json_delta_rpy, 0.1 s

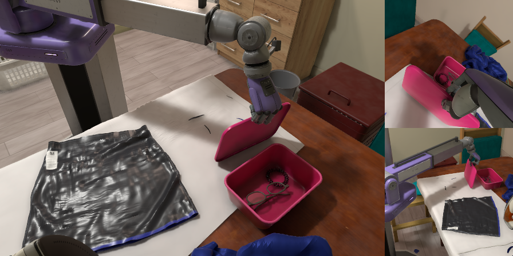R 282 780 167, -20 -19 -96, 69 66 -28, 1, tips 15 37 122, 23 54 121, 6 52 123, -9 31 78, -18 32 70. Camera 896 706 695, -71 -13 -69, -18 98 0

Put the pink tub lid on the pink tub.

{"arm": {"position": {"x": -0.3, "y": -0.6, "z": 0.9}, "grip": 0.00, "thumb": {"thumb_x": 0.1, "thumb_y": 2.7, "thumb_z": -1.2}, "index": {"index_x": -0.6, "index_y": -1.4, "index_z": -0.5}, "middle": {"middle_x": -0.1, "middle_y": -1.3, "middle_z": -0.6}}}
